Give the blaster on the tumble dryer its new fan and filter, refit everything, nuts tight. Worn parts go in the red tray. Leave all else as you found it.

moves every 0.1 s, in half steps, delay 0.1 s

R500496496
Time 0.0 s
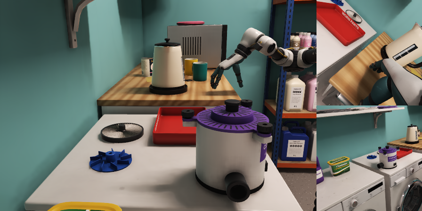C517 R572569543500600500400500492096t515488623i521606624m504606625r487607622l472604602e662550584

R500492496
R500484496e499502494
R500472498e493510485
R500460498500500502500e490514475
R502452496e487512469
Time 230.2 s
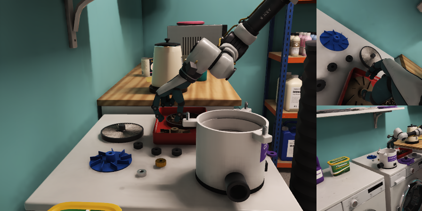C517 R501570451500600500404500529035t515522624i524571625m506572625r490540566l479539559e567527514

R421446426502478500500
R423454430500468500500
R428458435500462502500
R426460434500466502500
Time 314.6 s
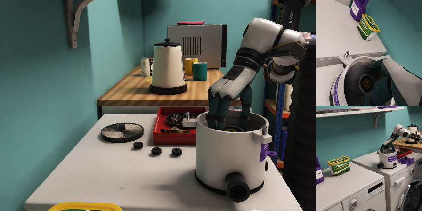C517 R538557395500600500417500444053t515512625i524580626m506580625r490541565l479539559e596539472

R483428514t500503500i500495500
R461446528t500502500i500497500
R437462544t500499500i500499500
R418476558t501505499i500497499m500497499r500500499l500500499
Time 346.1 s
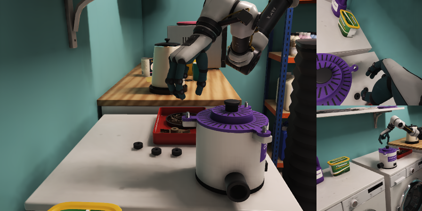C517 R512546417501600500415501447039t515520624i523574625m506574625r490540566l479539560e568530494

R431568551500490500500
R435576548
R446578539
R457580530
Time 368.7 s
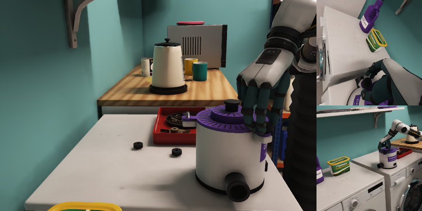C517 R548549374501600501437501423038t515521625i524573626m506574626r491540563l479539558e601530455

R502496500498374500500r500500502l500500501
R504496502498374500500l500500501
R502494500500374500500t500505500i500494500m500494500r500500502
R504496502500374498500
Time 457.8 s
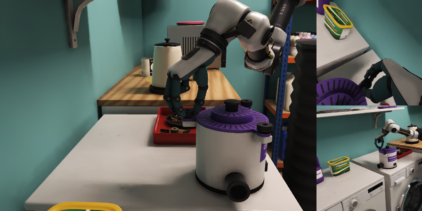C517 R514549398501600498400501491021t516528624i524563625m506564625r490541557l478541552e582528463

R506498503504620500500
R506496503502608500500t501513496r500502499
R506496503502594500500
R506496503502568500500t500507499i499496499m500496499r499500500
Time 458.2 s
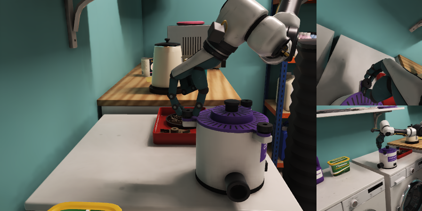C517 R513549398500600499419500559021t516528624i524563625m506563625r490543556l478541551e583514447

R506496503502538500500t500500501i500501500m500500501r500499500
R506496503500498500500t500498500i500502500m500502500
R504498500500460500500t500496500i500504500m500504500r500499500
R504498502500426500500t500492499i500509500m500509499r500499502l500499501
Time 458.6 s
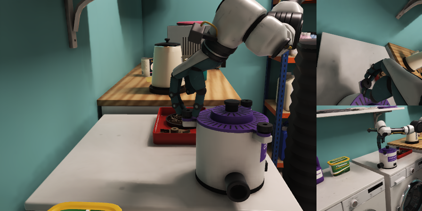C517 R514549398500600500423500564026t516525625i524566626m506566626r490542556l478541551e583512445

R502496502500404500500t500495500i499510500r500499504l501497503
R502496502500388500500i499505500m500505500l501498505
R502496502498380500500m500501500r500499506l500499503
R502496502498376500500l500500502
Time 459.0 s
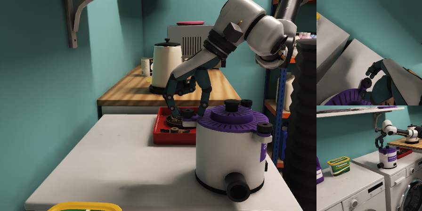C517 R514550398501600500400501500039t515520625i524574626m506574625r490540561l478539555e583526460

R502494502498376502500r500500504l501499502
R502494500500374502500r500500502l501500502
R504496500500376500500r500500502
R504496500500376500500l500500502
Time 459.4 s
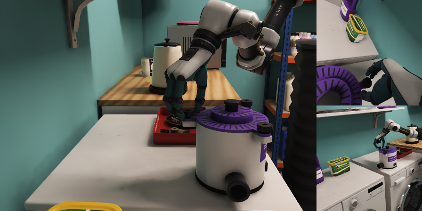C517 R514550398500600501432500427039t516520625i523574626m506574625r490540565l479539558e573529477

R502494500498380498500
R502494500498384498500t499506500i500494500m500495500l500500502
R500494500498390498500
R502496500498394498500t500505500i500494500m500495500
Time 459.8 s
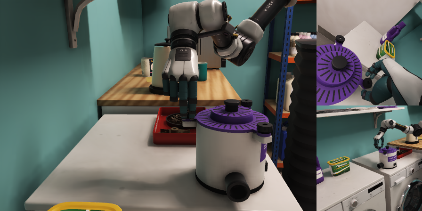C517 R514550398499600501503501400030t515524625i524569626m506570625r490540566l479539560e561520481

R502494500498402498500t500505500i500494500m500495500
R502494500498412500500t500505500i500494500m500495500
R504494500498440500500t500505500i500494500m500495500
R504494502500470500500t500500499i500498500m500494500
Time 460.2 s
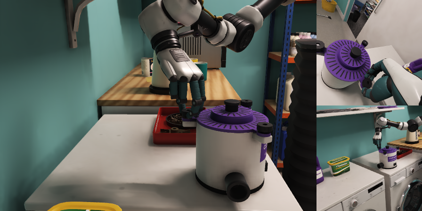C517 R514549398500600500556500417023t516527625i524564626m506565626r490540566l479539560e558508468

Rt499506498i500496498m500498499l500500499
Rt500513497i499494498m500497498r500501498l500501498
Rt500515496i499493497m500496497r500500497l501500497
Rt500512497i499494498r500500497l501501497
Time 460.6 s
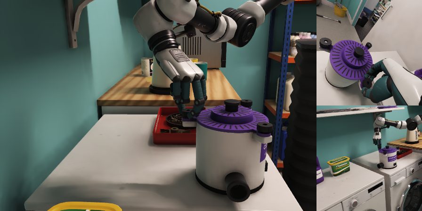C517 R514550398500600500559500419021t516528625i524564626m507564625r490540564l479539558e558506466

Ri499493498r500500497
R506494501r500500497l500500498
Rr500500497l500500498
Rt501512497r500500497l500500498
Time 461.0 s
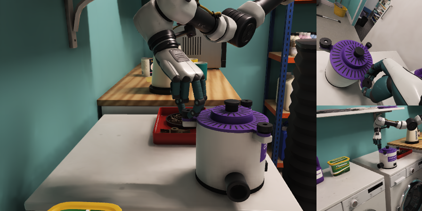C517 R514550398500600500559500419021t516528624i524564626m507564625r490540561l479539555e558507466

Rr500500497l500501498
Rt501513497m499495498r500501497l500501498
Ri499492498l500501498
R504492502500508500500t501514496m500494498
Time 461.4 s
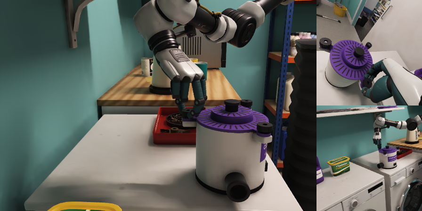C517 R514550398500600500559500419021t516528625i524563626m506564625r491541557l479541552e558507466

R504494502500534500500r499501499l500501499
R504494502500562500500
R504494502500586502500t502515496i498492498r499502499
R504494502500598500500
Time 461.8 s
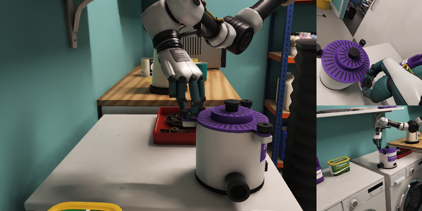C517 R514550398500600501528501404021t514528624i524563626m507565625r490542556l478542551e559515476

R504494500500606500500t503515496m499493497
R504494500498612500500i498491497
R504494500500616502500
R504494500500620500500
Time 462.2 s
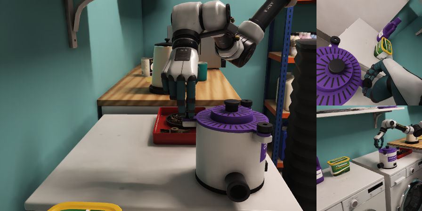C517 R514549398500600500458500409021t514529624i524563626m506565625r490543556l478542551e567526482

R504494500502624500500
R504494502502626500500
R504494502502628500500
R504496502502626500500
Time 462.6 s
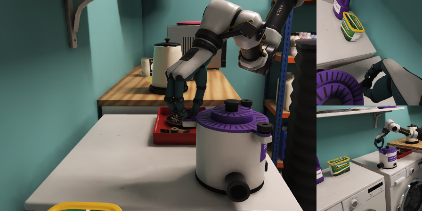C517 R514550398501600499405501469021t515529624i524564626m506565625r490543556l478542551e581530468

R504494502504624500500
R504494502504620500500
R504494502504612500500
R506494503502598500500
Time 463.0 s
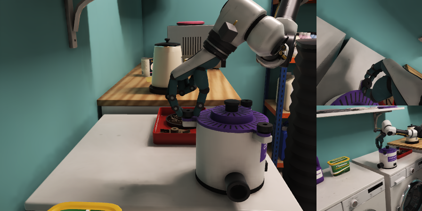C517 R514550398500600499411500546021t515529624i524564626m506564625r490543556l478542551e584518450

R506494503502572500500t502508498i499495499m500496499
R506494503500540500500t500501500i500499500m500499500
R506494503500502500500t500498500i500502500m500502500
R506494503500462500500t500496500i500504500m500504500
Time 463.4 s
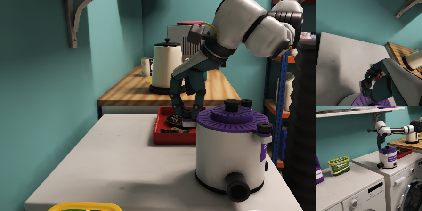C517 R514549398500600500429500571023t515527625i524565626m506566626r490543556l478542551e583509443

R504496502500428500500t500492499i499509499m500508499r500499502l500499501
R504496502500404500500t500494500i499509499m500507500r500498504l501498503
R502496502500390500500i500505499m500504500r500499503l500499503
R502496502500382500500i500501500r500499506l501499505
